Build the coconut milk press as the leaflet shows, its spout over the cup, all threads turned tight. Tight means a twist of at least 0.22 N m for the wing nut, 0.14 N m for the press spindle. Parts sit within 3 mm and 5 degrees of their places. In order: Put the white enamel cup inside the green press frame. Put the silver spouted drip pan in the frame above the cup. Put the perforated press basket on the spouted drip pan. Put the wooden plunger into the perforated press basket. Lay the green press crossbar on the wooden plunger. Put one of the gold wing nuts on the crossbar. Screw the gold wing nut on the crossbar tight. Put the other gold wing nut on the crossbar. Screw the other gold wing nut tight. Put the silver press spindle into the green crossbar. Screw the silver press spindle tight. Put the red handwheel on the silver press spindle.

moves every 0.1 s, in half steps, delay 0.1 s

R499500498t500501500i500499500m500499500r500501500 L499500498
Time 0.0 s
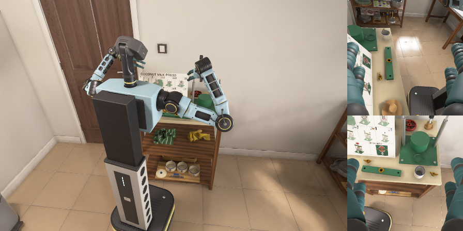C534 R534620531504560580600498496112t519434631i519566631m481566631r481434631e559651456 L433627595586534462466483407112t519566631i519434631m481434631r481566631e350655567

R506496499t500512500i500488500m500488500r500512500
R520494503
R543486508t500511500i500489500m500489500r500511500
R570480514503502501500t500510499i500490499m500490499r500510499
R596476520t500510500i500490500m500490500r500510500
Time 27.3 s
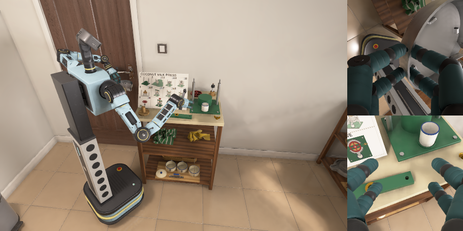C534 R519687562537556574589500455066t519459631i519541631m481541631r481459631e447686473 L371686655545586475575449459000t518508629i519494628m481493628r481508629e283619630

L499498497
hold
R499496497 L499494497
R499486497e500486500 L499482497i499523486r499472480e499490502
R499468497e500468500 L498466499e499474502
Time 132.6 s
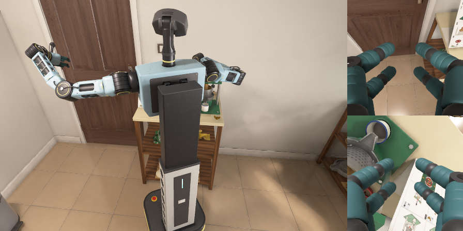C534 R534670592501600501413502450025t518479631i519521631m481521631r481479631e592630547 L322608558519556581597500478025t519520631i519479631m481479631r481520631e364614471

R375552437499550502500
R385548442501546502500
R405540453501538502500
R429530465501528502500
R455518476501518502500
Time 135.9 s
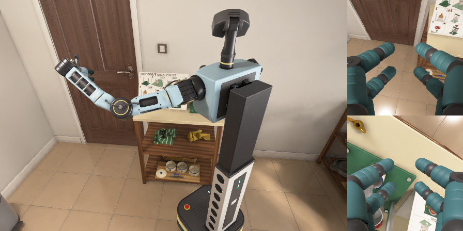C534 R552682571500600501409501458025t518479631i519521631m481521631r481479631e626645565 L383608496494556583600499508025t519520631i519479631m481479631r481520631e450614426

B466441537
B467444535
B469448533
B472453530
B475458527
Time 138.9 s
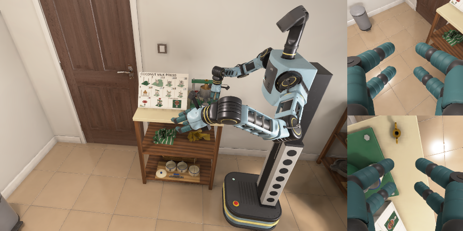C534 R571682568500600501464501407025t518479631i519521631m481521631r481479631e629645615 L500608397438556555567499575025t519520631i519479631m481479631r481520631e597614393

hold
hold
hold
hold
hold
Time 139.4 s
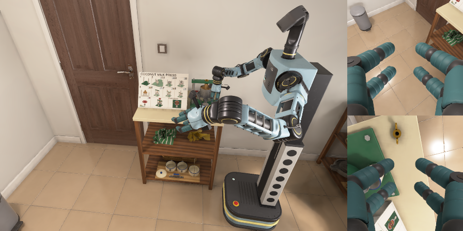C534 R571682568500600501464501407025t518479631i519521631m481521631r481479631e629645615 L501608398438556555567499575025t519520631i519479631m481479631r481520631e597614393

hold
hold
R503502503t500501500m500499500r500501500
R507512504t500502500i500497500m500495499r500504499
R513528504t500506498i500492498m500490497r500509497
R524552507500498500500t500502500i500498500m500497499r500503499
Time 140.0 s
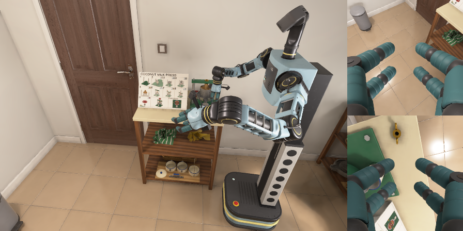C534 R571683569500600501464501407023t518480631i519520631m481519631r481481631e630646616 L501608398438556555567500575025t519520631i519479631m481479631r481520631e597614393

R535576510t500499501i500501501m500503501r500498501
R541592513499496501500m500505501
R543594514m500504501
R537578511
R528558508i500501500
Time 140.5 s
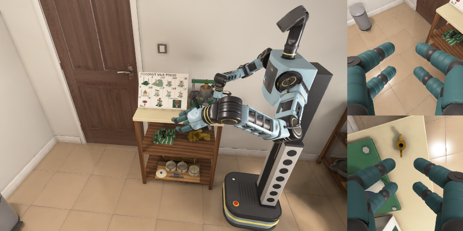C534 R578700570500600500465500406022t518480632i519519631m481519631r481481631e639647618 L501608398438556555567499575025t519520631i519479631m481479631r481520631e597614393

R517532506
hold
hold
hold
R501500501
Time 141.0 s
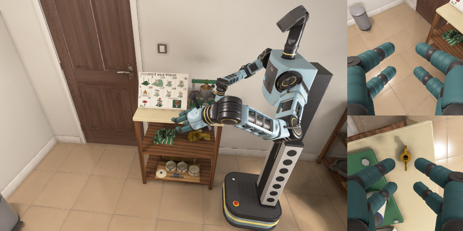C534 R580705571499600500466500406023t518480632i519520631m481519631r481481631e641647618 L501608398438556555567499575025t519520631i519479631m481479631r481520631e597614393

hold
R501504501
R501510501
R501520501499498499500
R501534501
R500544500
R501552501500500500500
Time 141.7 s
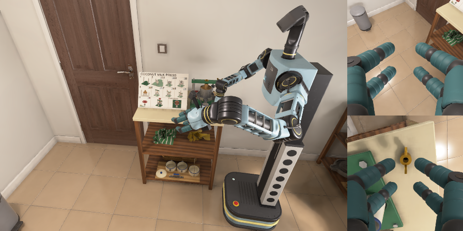C534 R580710571500600500466500406023t518480632i519520631m481519631r481481631e641648617 L501608398438556555567499575025t519520631i519479631m481479631r481520631e597614393

R501552501t500504499i500496499m500497499r500504499
R504548501t500507498i500491497m500492498r500509497
R503538500t500506500i500495500m500495500r500505500
R503524500t500504501i500496501r500504501
R501514501t500503501i500498501m500498501r500502501
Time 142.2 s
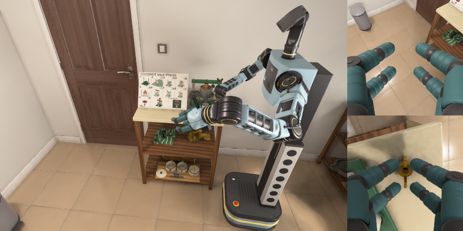C534 R580720571501600500466500406011t518486631i519514631m481514630r481486631e641651615 L501608398438556555567499575025t519520631i519479631m481479631r481520631e597614393

Rt500503499i500496499m500496499r500504499
Rt500509496i500487495m500486495r500513495
Rt501500500i500499500m500499500r500501500
Rt500503501i500498501m500498501r500502501
Rt500505498i500492497m500493497r500508497
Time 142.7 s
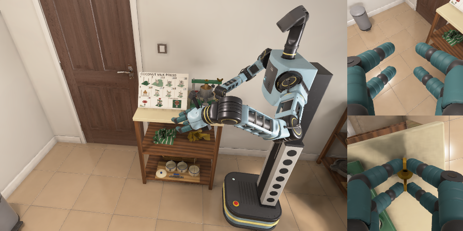C534 R580720571500600500466500406003t519490631i519509630m481510630r481490630e642651615 L501608398438556555567499575025t519520631i519479631m481479631r481520631e597614393

Rt500514493i500479489m500479489r500521489
Rt500519488i500470480m500471481r500529480
Ri500472481
hold
Rt500517490r500527482
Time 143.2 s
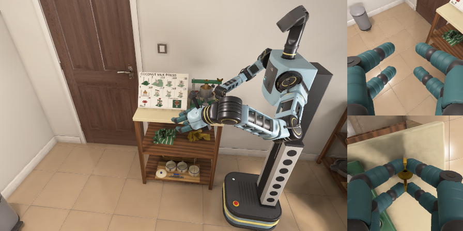C534 R580720571500600500466500406000t518493629i519507629m481508629r481493629e642651615 L501608398438556555567499575025t519520631i519479631m481479631r481520631e597614393

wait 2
R503492503
R503484503
R500468506500498500500
R496450513500494500500
R487430527500488500500
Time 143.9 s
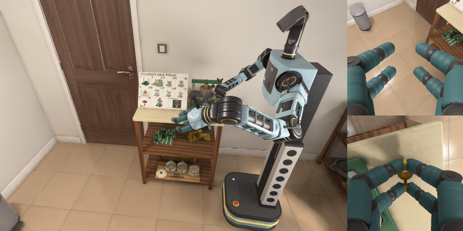C534 R580716572500600500467500406000t518493629i519507629m481508629r481493629e641650616 L501608398438556555567499575025t519520631i519479631m481479631r481520631e597614393

R479412541500480500500
R471398558500472500500
R462390570500464500500
R457384578500460500500
R454382581500456500500
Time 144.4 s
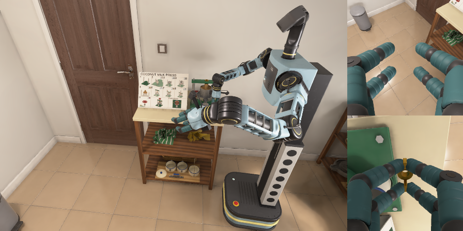C534 R573695583500600500487500401000t518493629i519507629m481508629r481493629e639640623 L501608398438556555567499575025t519520631i519479631m481479631r481520631e597614393

R450382582500452500500
R445384581500446500500
R441386580500440500500
R437390578500434500500
R431400581500432500500e443454500
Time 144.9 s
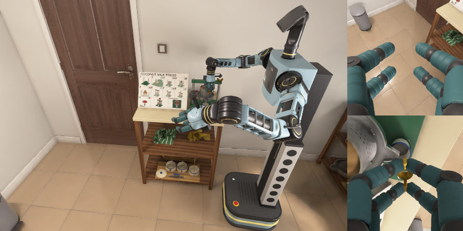C534 R561672600500600500526500403000t518493629i519507629m481508629r481493629e632630627 L501608398438556555567500575025t519520631i519479631m481479631r481520631e597614393

R428412587500430500500e441448497
R424430597501430501500t500516491m500472481
R423448601501432501500
R427466599503438503500
R434478589503446503500
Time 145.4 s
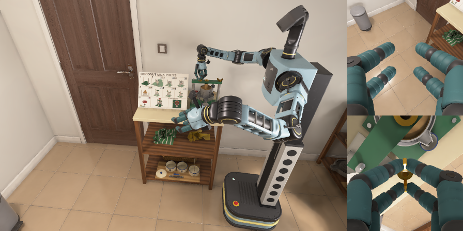C534 R545658619501600499568498427000t518493629i519507629m481507629r481493629e619621624 L501608398438556555567500575025t519520631i519479631m481479631r481520631e597613392

R449488571503458503500
R465492550503470503500
R482498530
hold
R500500506
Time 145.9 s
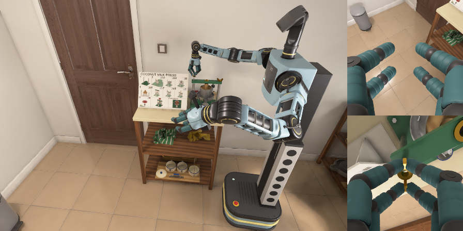C534 R537656629500600499582499443000t518493629i519507629m481507629r481493629e612617621 L501608398438556555567500575025t519520631i519479631m481479631r481520631e597613392

hold
hold
hold
R503502500
R503504500
R503508500497500500500
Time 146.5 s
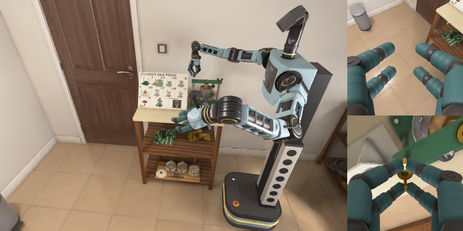C534 R537656629500600500582500443000t518493629i519507629m481507629r481493629e612617621 L501608398438556555567500575025t519520631i519479631m481479631r481520631e597613392

R504510499
R503510497496500501500
R501510499
R503510500497502500500
R503510500
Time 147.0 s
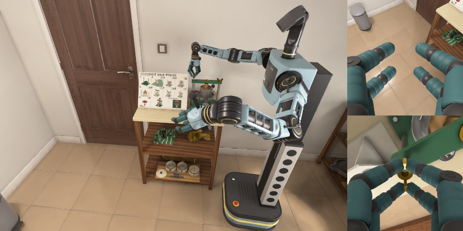C534 R537658628500600498582499443000t518493629i519507629m481507629r481493629e612618621 L501608398438556555567500575025t519520631i519479631m481479631r481520631e597613392

R503508500
R503508500
R504508501
R503510500
R503510500
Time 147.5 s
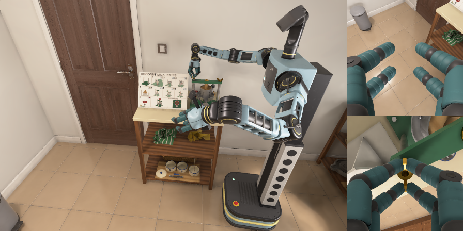C534 R537660628500600497582498442000t518493629i519507629m481507629r481493629e612619621 L501608398438556555567500575025t519520631i519479631m481479631r481520631e597613392

R503510500
R503510500
hold
R503506500
hold
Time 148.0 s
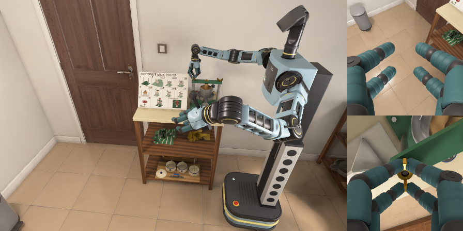C534 R537662628500600498582499442000t518493629i519507629m481507629r481493629e612619621 L501608398438556555567500575025t519520631i519479631m481479631r481520631e597613393

R501500501
hold
Rt500515492
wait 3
Rt500513494i500477486m500477485r500523486
Rt500505498i500491496m500490496r500509496
Rt500499500i500501500m500501500r500499500
Rt500497500i500503500m500503500r500497500
Rt500495500i500504500m500505500r500495500
Rt500489501i500511501m500510501r500488501
Ri500512501m500511501
Rt500493501i500509501m500508501
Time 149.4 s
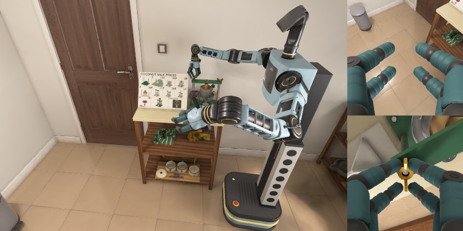C534 R536662628500600497582498442014t518484630i519514630m481515630r481485630e612619620 L500608398438556555567500575025t519520631i519479631m481479631r481520631e597613393

hold
hold
Rt500494500i500505500m500505500r500494500
R504492501t500489500i500510500m500510500r500489500
R504484501503498500500m500510500
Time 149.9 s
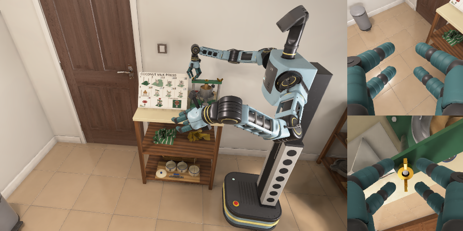C534 R537662628500600497582498442033t518475631i519524631m481524631r481476631e612619621 L501608398438556555567500575025t519520631i519479631m481479631r481520631e597613392

R506476503508494497500
R509472506517490491500
R511472508530484484500
R514476511541480479500
R516482515549476476500
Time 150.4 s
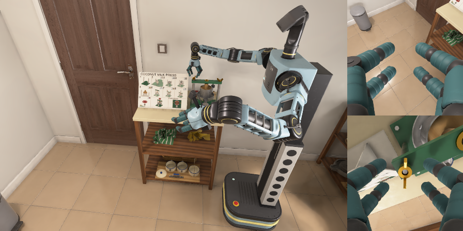C534 R538657630507599512586500449045t518469631i519531631m481531631r481469631e610616620 L501608398438556555567500575025t519520631i519479631m481479631r481520631e597613392

R517488517554474474500
R516498515552474476500e486486492
R514506514545478477500e489488492
R511516511532484484500e491492494
R510522507521488490500e493498496
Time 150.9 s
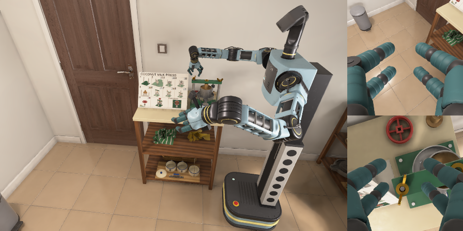C534 R541656634517587546593501464045t518469631i519531631m481531631r481469631e608614618 L501608398438556555567500575025t519520631i519479631m481479631r481520631e597613392

R507522504511494494500e497498497
R506518503e497498497
R504512501
hold
hold
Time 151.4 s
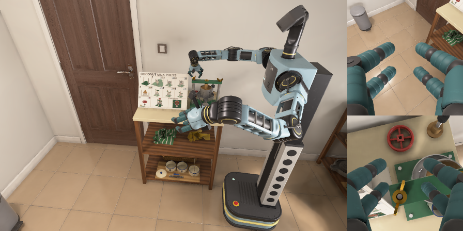C534 R541660634518584551594500467045t518469631i519531631m481531631r481469631e608614618 L501608398438556555567500575025t519520631i519479631m481479631r481520631e597613392

hold
hold
R524498507
R544498510
R558498498
R559498480
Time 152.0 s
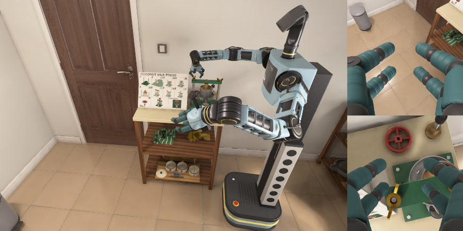C534 R546660635517584551594501467045t518469631i519531631m481531631r481469631e612614622 L500608398438556555567499575025t519520631i519479631m481479631r481520631e597613392

R544500459e516498513
R524500445r500503500e497494500
R497500441r500505500e470484485
R473500445r500507500e455484472
R453500462e445486462
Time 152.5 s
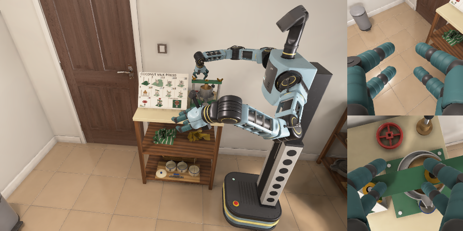C534 R550660626518584551594501466045t518469631i519531631m481531631r481468631e613612623 L501608398438556555567500575025t519520631i519479631m481479631r481520631e597613393

R441500486r500504499
R442500516r500501500
R455500540500500500500r500498500
R478500557r500496501
R502500564r500494501
